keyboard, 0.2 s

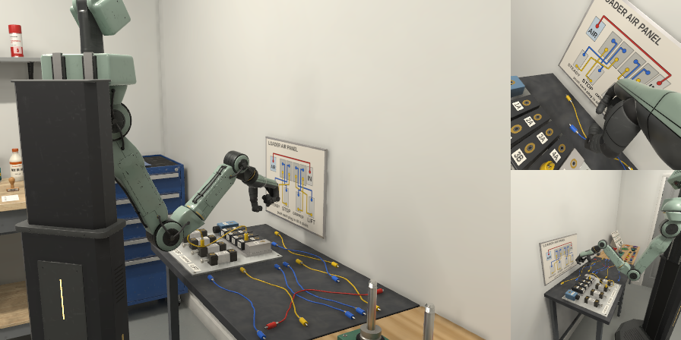R 34 499 1792, 14 98 11, 68 -18 71, 13, tips 22 34 129, 23 79 130, 8 52 89, -14 48 80. Base. Camera 651, 0 19 98, 100 0 0

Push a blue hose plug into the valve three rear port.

> d19 f31 w8 i4 q1 j9
